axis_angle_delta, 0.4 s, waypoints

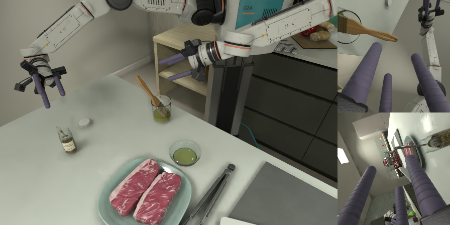R 509 -813 194, 87 45 -21, 6 -53 -85, 60. L 431 -422 234, -27 -86 -44, 37 -51 78, 60. Camera 1144 -454 620, -77 3 -63, 6 100 -2

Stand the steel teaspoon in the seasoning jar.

right position: -0.6 -0.3 0.5; rotation: 0.32 -0.89 0.33 0.5
left position: 0.2 0.4 0.6; rotation: 0.38 0.26 -0.89 0.3
